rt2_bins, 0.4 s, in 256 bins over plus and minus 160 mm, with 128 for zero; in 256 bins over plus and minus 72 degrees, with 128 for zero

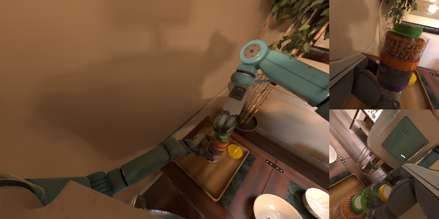R 434 -84 258, -1 1 -100, -96 29 1, 60, tips 15 8 125, 21 83 125, 4 82 125. L 437 -93 52, 0 -79 -62, -100 0 0, 68, tips 15 -5 124, 21 -88 126, 4 -89 126. Base. Camera 101 25 623, 65 22 -73, 31 -95 0

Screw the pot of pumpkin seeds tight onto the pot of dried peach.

0 129 127 128 128 128 129 136 128 128 128 128 128 128 128 128 128 128 127 127 128 128 128 128 129 112 126 128 137 127 128 130 127 128 128 128
